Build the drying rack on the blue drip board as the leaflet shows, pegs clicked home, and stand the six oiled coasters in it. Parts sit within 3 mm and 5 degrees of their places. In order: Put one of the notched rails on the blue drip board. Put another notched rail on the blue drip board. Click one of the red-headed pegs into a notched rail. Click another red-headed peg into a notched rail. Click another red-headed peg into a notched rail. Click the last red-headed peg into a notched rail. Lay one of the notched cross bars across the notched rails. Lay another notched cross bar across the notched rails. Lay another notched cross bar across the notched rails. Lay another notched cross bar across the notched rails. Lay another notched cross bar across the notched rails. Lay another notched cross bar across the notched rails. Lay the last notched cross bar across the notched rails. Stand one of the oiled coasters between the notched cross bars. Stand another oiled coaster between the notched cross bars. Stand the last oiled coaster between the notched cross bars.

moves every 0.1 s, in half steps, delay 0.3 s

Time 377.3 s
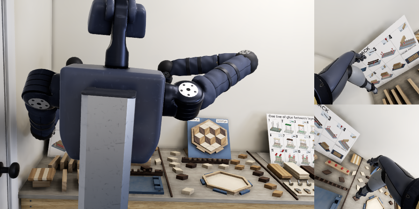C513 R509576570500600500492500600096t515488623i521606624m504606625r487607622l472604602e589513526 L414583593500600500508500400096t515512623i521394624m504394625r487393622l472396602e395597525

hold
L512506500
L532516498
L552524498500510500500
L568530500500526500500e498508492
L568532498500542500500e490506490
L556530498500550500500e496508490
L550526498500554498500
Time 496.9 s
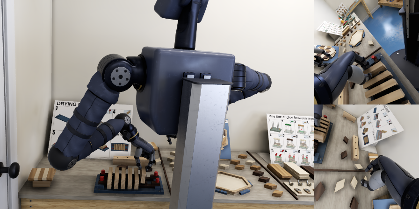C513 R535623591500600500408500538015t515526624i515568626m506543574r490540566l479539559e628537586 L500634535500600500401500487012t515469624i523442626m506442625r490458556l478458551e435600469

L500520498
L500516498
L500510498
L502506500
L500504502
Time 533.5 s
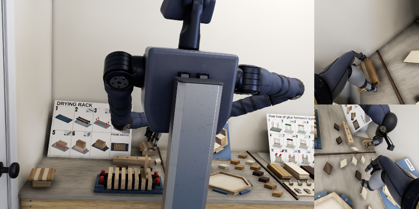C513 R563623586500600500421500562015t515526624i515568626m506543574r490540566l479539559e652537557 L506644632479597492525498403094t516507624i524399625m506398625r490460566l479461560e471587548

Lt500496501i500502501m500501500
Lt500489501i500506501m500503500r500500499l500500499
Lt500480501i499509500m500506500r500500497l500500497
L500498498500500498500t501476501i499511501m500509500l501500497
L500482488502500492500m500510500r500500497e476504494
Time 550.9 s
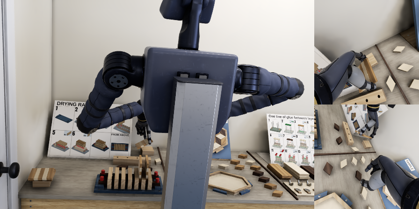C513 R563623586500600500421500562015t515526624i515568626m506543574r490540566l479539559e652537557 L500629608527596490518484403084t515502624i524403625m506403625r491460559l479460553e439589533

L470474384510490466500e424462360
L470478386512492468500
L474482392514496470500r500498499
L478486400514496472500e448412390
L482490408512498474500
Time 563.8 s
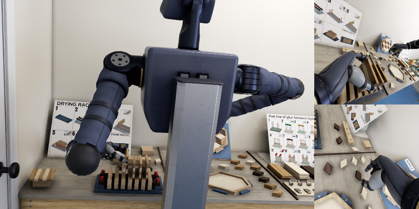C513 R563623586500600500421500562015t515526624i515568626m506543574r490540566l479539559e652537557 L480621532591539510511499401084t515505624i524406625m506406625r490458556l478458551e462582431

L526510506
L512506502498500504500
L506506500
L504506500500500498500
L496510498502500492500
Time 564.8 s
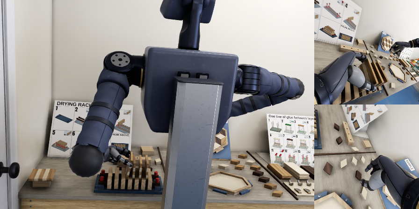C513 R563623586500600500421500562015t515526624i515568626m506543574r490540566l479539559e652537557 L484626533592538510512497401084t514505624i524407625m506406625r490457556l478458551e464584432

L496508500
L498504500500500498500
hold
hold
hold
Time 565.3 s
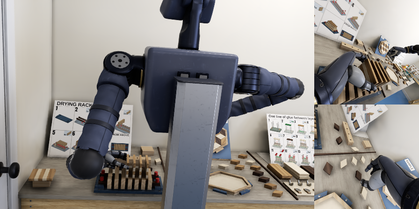C513 R563623586500600500421500562015t515526624i515568626m506543574r490540566l479539559e652537557 L481629533597524511512498401084t515505624i524406625m506406625r490457556l478458551e463588436

Lt500486502i500508501m500506500
Lt500497500i500502500m500501500
L502500498t500501500i500499500m500499500
Lt500502500i500498500m500498500
L500500500t500503500i500497500m500496500
Lt500504499i500494500m500493500r500500501l500500501
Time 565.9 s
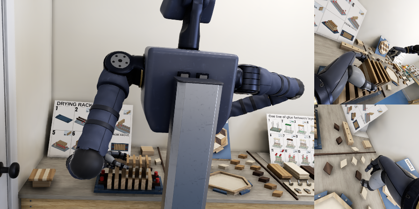C513 R563623586500600500421500562015t515526624i515568626m506543574r490540566l479539559e652537557 L481629533597524511511498401086t515506624i524406625m506405625r490457556l478458551e463588437

Lt500504499i499493500m500491500r500500503l500501504
Lm500493500r500501503l500501503
Li500496499r500502507l501502505
Lr500501504l500500503
Lr500500504l500500503
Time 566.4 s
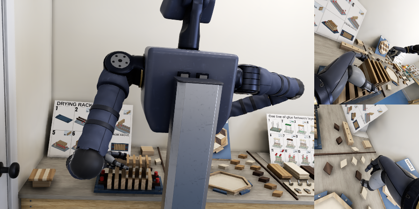C513 R563623586500600500421500562015t515526624i515568626m506543574r490540566l479539559e652537557 L481629533597523511511498401096t515511623i524397625m506396626r490457558l478459553e463588436

L498500500r500500502l500500502
L490496498i500497499r500500502
L472484496
L448476494r500500502l501500501
L420478490506496504500r500501501
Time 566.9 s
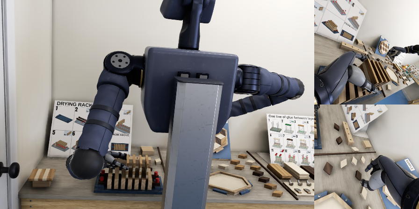C513 R563623586500600500421500562015t515526624i515568626m506543574r490540566l479539559e652537557 L481629533597523511511498401096t515512623i524397625m506394626r490459564l478460558e463588436

L406482486514490510500r500501501e486496498
L418486486528478518500l500501501
L440492486538468526500e544494484
L454496484536464532500e538482474
L456498486532462536500e552488480
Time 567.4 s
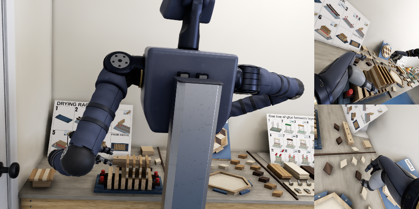C513 R563623586500600500421500562015t515526624i515568626m506543574r490540566l479539559e652537557 L461624531594528518517506402096t515512623i524395625m506394626r490460566l479460559e457586436

L456498488528460538500e578502494
L460500488524458540500e590508506
L464502490518456542500e580498502
L464500492510456542500e560484492
L462500490502456542500e550478488
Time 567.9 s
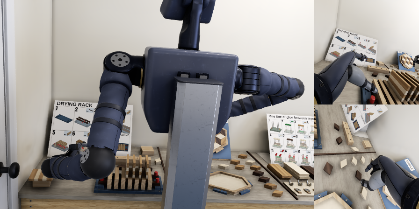C513 R563623586500600500421500562015t515526624i515568626m506543574r490540566l479539559e652537557 L447623528567544560541545421096t515512623i524395625m506394626r490460566l478461560e472584431

L462502490496456542500e548478490
L462504494488456542500e542476490
L462504498478458540500e532476490
L460504498468464538500e516476484
L456504500460468534500e488474476
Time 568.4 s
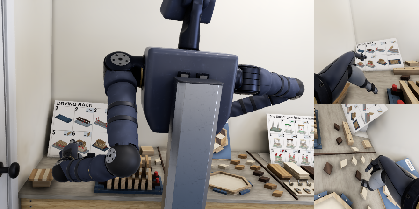C513 R563623586500600500421500562015t515526624i515568626m506543574r490540566l479539559e652537557 L434624526515559579546567441096t515512623i524395625m506394626r490460566l478461560e489580430

L454504500452474530500e448470468
L452508500446482524500e402466462
L450508500446490518500e350460466
L450512500442500512500e316452484
L450512500440510508500e308446512
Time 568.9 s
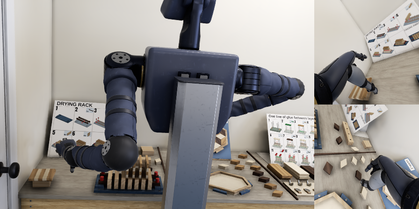C513 R563623586500600500421500562015t515526624i515568626m506543574r490540566l479539559e652537557 L421626525471581550543558431096t515512623i524395625m506394626r490460566l478461560e488573424

L450518500442518504500e324444536
L448524500446526500500e358454548
L450528498452528496500e398470548
L458532496472518496500e452498532
L470534496490508498500e492518514
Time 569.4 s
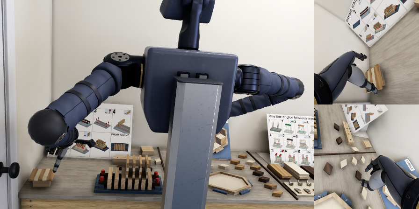C513 R563623586500600500421500562015t515526624i515568626m506543574r490540566l479539559e652537557 L407631523465594504532516407096t515512623i524395625m506394626r490460566l478461560e441559423

L484524496e508520504
Le510512500
L500502500
hold
hold
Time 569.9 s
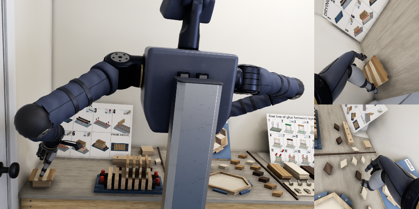C513 R563623586500600500421500562015t515526624i515568626m506543574r490540566l479539559e652537557 L398639522467594491521498402096t515512623i524395625m506394626r490460566l478461560e428559430

hold
L496512500e512518500
L494526498e522534502
L494524500
L496516500
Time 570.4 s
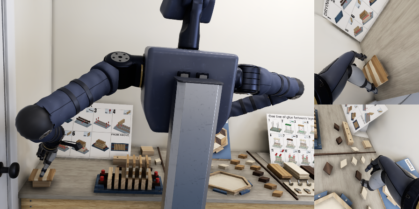C513 R563623586500600500421500562015t515526624i515568626m506543574r490540566l479539559e652537557 L398639522467594491521498402096t515512623i524395625m506394626r490460566l478461560e429559430

L494508508500498500500
L494502516
L496500518
L498500514
L498500508
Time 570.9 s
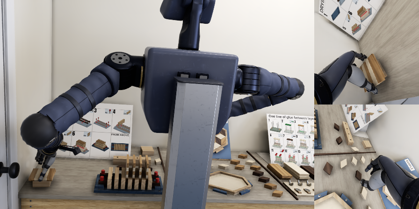C513 R563623586500600500421500562015t515526624i515568626m506543574r490540566l479539559e652537557 L396644523467594491522498402096t515513623i524395625m506394626r490460566l478461560e432565431

L500500502
L508500496
L518500492
L526500496
L530498502t500496501i500505501m500504500
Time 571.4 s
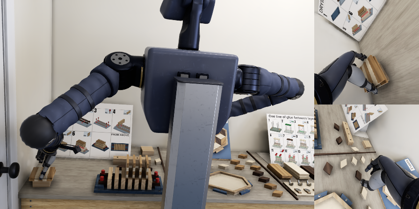C513 R563623586500600500421500562015t515526624i515568626m506543574r490540566l479539559e652537557 L396644525467594491522498402096t515512623i524395625m506394626r490460566l478461560e430567434

L520498502t500495502m500505500
L508500500i500505500
L502502500t500493501i500500499m500504500
Lt500499500i500493498m500504500
Lm500504500
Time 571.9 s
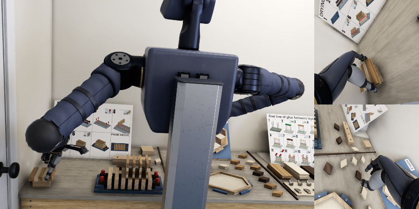C513 R563623586500600500421500562015t515526624i515568626m506543574r490540566l479539559e652537557 L402644525467594491522498402094t515509624i523402627m506398626r490460566l478461560e435569432

Lt500501500m500504500
Lm500504500
Lm500505500
hold
L500496500t500495502i500502501m500501500
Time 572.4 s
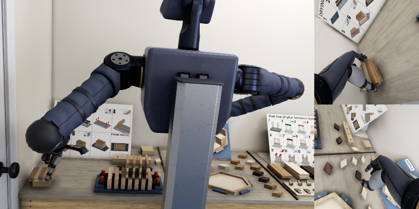C513 R563623586500600500421500562015t515526624i515568626m506543574r490540566l479539559e652537557 L402644525467594491522498402094t515508624i523396625m506403626r490460566l478461560e435569432

L502482508t500486503i500505502m500503500r500500498l501499498
L506464520t500479503i500509502m500507499r500500497
L526446540502500498500t500481502i500508502m500510499l501499497
L550434556502502494500t500486500i500505501r500500497l501500497
L570436552504502474500t500492499i500502500m500505500r500500497
L566452534506502464500t500511498i501492498m500505501r500500503l500501503
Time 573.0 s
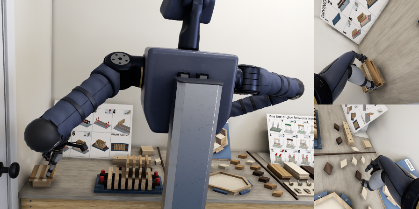C513 R563623586500600500421500562015t515526624i515568626m506543574r490540566l479539559e652537557 L403640527467594491522498402079t515499626i523402627m506408625r490460564l479460558e433568432

L534478512t500511498i501491497
Lt500508498i501490497m500505500
L500500498500500498500t500501499i500494498m500505500
L500500500t500497500i500495498m500505500
Lt500495500i500494498m500505500
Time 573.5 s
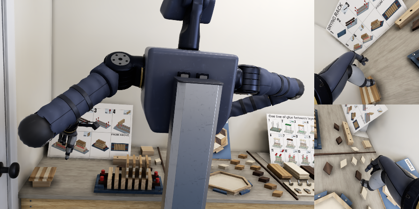C513 R563623586500600500421500562015t515526624i515568626m506543574r490540566l479539559e652537557 L417627538484599495520498402066t515493625i523407628m506418625r490460565l479461558e427568437

Li500491498m500505500
Lt500496500m500505500
Lt500496500m500505500
Lt500496500m500505500
Lt500496500m500505500
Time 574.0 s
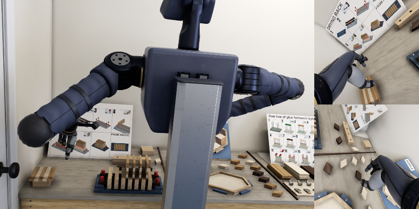C513 R563623586500600500421500562015t515526624i515568626m506543574r490540566l479539559e652537557 L417627538485599495520498402061t515491625i523403627m506426625r490460566l479461560e427567437

Lt500496500m500505500
Lt500496500m500505500
Lm500505500
Lt499497500m500505500
Lt499497500m500505500
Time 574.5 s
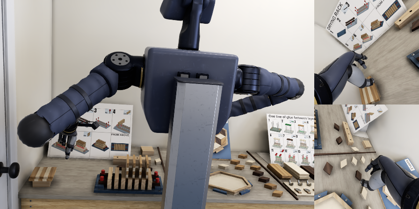C513 R563623586500600500421500562015t515526624i515568626m506543574r490540566l479539559e652537557 L417627538485599495520498402055t516486625i523398626m506433625r490460566l479461560e427567437

Lt500497500m500505500
Lt500497500m500505500
Lt500496500m500505500
Lm500505500
Lt500496500m500505500
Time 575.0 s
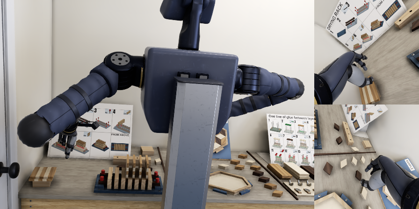C513 R563623586500600500421500562015t515526624i515568626m506543574r490540566l479539559e652537557 L417627538485599495520498402047t515481625i523398626m506441625r490460566l479461560e427567437

Lt500496500m500504500
Lt500496500
Lt500496500
Lt500496500
Lt500496500
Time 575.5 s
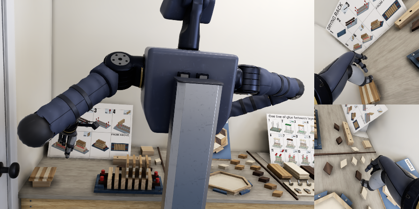C513 R563623586500600500421500562015t515526624i515568626m506543574r490540566l479539559e652537557 L417627538485599495520498402038t515476625i523398626m506448626r490460566l479461560e427567437

Lt500496500
Lt500496500
Lt500496500
Lt500496500
Lt500496500
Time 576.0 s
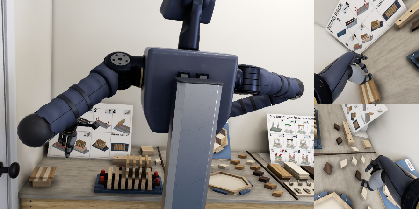C513 R563623586500600500421500562015t515526624i515568626m506543574r490540566l479539559e652537557 L417627538485599495520498402032t515470625i523398626m506449626r490460566l479461560e427567437

Lt500496500
Lt500498500i501502500m501498500
L492504492t500520500i501524500m500477500
L480512482500500502500t499529500i500515500m500465500
L468522472498500504500t500535500i500497498m500461500e518496482
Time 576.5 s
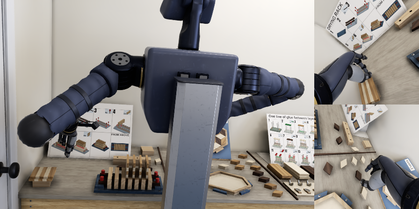C513 R563623586500600500421500562015t515526624i515568626m506543574r490540566l479539559e652537557 L417627538485599495520498402026t515464625i523398626m506449626r490460566l479461560e427567437

L460528466498500506500t500531499i500480498m500468500e536510480
L460532464498500506500t500523498m500476499e542518482
L464532468498500506500i500491498e530512488
L472530478498500504500i500496499e514506494
L482526486498500502500e506504498
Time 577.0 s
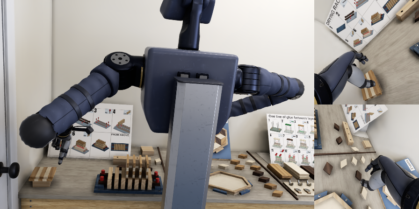C513 R563623586500600500421500562015t515526624i515568626m506543574r490540566l479539559e652537557 L411631532482598494520497402078t515499625i524404626m506408626r490460566l479461560e431567433

L490518494e502504500
L496508498500500502500e502502500
hold
hold
hold
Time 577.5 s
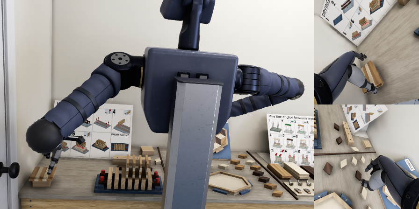C513 R563623586500600500421500562015t515526624i515568626m506543574r490540566l479539559e652537557 L404638526479598492520496402096t515512623i524394624m506394625r490460566l479461560e435569431

L500502500
L496516498
L494528496t500492501i500504501m500505500
L496524498t500491501i500505501
L498516498i500505501m500505500
